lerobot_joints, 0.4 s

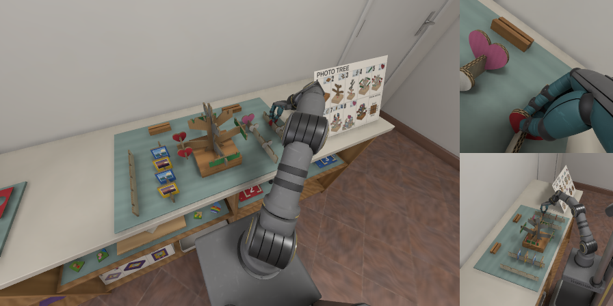R joints 44 41 -6 67 46 63 -62, 506 -306 63, 0 26 -97, 100 2 0, 2, tips 13 31 105, 18 46 106, 3 47 105. Torso joints 410. Base. Head -23 51. Camera 10 128 577, 58 -25 -78, -39 -92 0
{"j1.pos": 43.8, "j2.pos": 41.2, "j3.pos": -5.6, "j4.pos": 67.1, "j5.pos": 45.7, "j6.pos": 62.8, "j7.pos": -61.9, "grip.pos": 3, "thumb_x.pos": 12.8, "thumb_y.pos": 31.5, "thumb_z.pos": 104.8, "index_x.pos": 17.9, "index_y.pos": 46.4, "index_z.pos": 105.6, "middle_x.pos": 3.1, "middle_y.pos": 46.7, "middle_z.pos": 105.1, "t1.pos": 410.0, "forward.pos": 0.0, "left.pos": 0.0, "turn_left.pos": 0.0, "pan.pos": -23.2, "tilt.pos": 50.9}

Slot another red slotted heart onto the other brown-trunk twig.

{"j1.pos": 43.6, "j2.pos": 40.7, "j3.pos": -5.9, "j4.pos": 66.0, "j5.pos": 45.3, "j6.pos": 64.1, "j7.pos": -60.7, "grip.pos": 0, "thumb_x.pos": 13.0, "thumb_y.pos": 38.0, "thumb_z.pos": 102.6, "index_x.pos": 17.7, "index_y.pos": 43.7, "index_z.pos": 104.3, "middle_x.pos": 3.2, "middle_y.pos": 46.0, "middle_z.pos": 104.7, "t1.pos": 410.0, "forward.pos": 0.0, "left.pos": 0.0, "turn_left.pos": 0.0, "pan.pos": -23.1, "tilt.pos": 50.8}
